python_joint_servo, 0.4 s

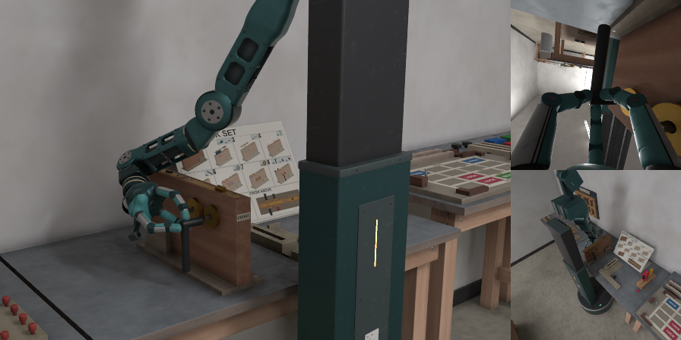R joints -32 22 42 54 -100 150, 178 225 151, -94 -19 -27, 8 -93 35, 15, tips 0 -15 150, 14 8 152, -14 8 150. Torso joints 794. Base. Camera -925 1018 592, 72 -66 -23, -68 -74 0
arm.servo_j([-0.561, 0.387, 0.726, 0.949, -1.751, 2.623])
arm.gripper.move(0.015)
arm.move_thumb(0.000, -0.015, 0.150)
arm.move_index(0.014, 0.008, 0.152)
arm.move_middle(-0.014, 0.008, 0.150)
torso.move(0.794)
base.move(0.000, 0.000, 0.000)

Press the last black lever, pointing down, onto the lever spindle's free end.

arm.servo_j([-0.546, 0.341, 0.836, 0.944, -1.791, 2.661])
arm.gripper.move(0.016)
arm.move_thumb(0.001, 0.005, 0.138)
arm.move_index(-0.022, -0.010, 0.119)
arm.move_middle(0.019, -0.003, 0.126)
